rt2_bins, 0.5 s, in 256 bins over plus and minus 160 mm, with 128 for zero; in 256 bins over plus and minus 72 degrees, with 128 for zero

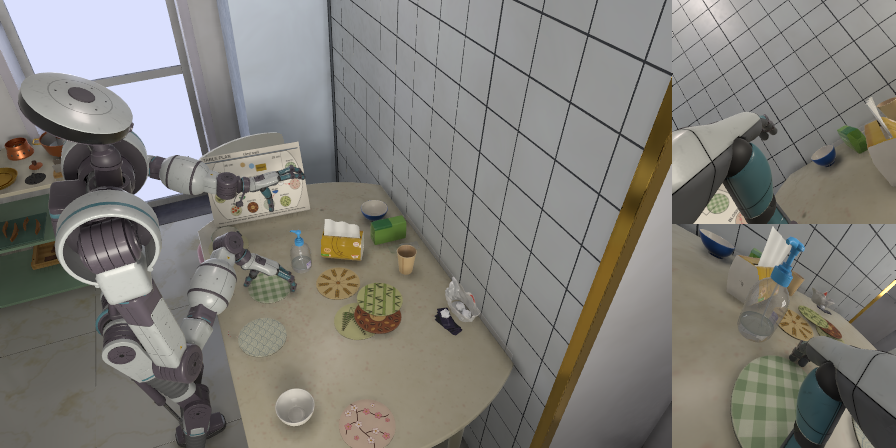R 418 108 5, 1 -1 -100, 89 -46 1, 119, tips 20 -32 141, 30 147 142, 5 148 141. L 596 411 179, 66 -1 -75, -75 1 -66, 119, tips 22 38 137, 30 -152 138, 5 -153 138. Base. Camera 229 -1295 1441, 24 73 -64, 94 -35 -4

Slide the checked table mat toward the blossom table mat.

0 130 122 131 127 127 126 0 128 128 128 128 128 128 128 128 128 128 128 128 128 128 128 0 128 128 128 128 128 128 128 128 128 128 128 128
